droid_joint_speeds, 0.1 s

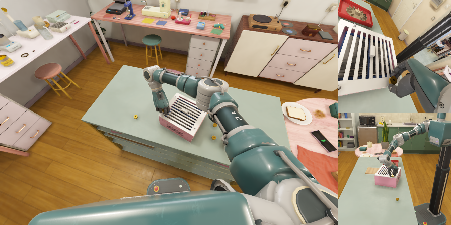R joints 70 5 -90 49 93 -108 -152, 519 -12 131, 1 1 -100, -95 -32 -1, 20, tips 15 28 124, 23 63 125, 6 63 125, -9 40 63, -21 39 57. Torso joints 831. Base. Head -5 58. Camera 124 -7 738, 53 -4 -85, -9 -100 0

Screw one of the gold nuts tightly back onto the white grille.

[-0.21, 0.32, 0.54, 0.10, 0.34, 0.38, 1.48, 0.96, -0.001, 0.017, -0.006, -0.001, -0.010, -0.004, -0.005, -0.010, -0.009, 0.000, 0.000, 0.000, 0.000, 0.000, 0.000, 0.000, 0.000, 0.000, 0.00, 0.00, 0.00]
